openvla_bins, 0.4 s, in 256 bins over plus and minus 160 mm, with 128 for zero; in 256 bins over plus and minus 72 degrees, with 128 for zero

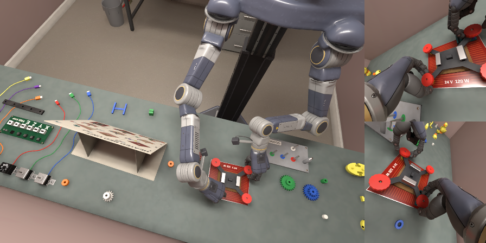R 128 292 839, -3 47 88, 94 32 -13, 38, tips 15 19 125, 24 72 126, 7 72 126, -10 40 66, -22 39 60. L 301 218 886, -4 47 88, -17 -87 45, 38, tips 16 -19 124, 24 -72 125, 6 -73 126, -10 -40 66, -21 -39 59. Base. Camera 921, 3 -47 -88

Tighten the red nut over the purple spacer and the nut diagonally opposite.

127 128 129 127 145 161 54 129 141 125 127 124 127 128 124 126 128 128 125 129 128 125 127 128 128 127 146 161 55 129 113 125 127 133 127 128 135 126 128 128 125 128 128 126 128 128 128
